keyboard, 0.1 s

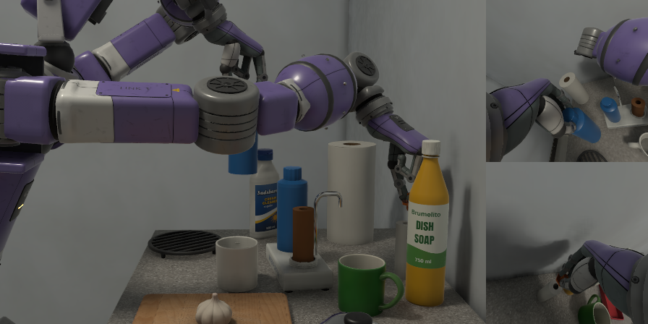R 282 223 978, 1 100 0, 78 0 -63, 2, tips 15 38 124, 25 55 126, 7 53 125, -10 43 56. L 1 60 1098, -1 100 0, -88 -1 -48, 24, tips 15 -26 124, 24 -66 126, 6 -65 125, -10 -43 55. Base. Camera 371, 0 17 99, 100 1 0

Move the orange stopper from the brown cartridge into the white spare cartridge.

R> a2 f5 s1 x2 L> x15
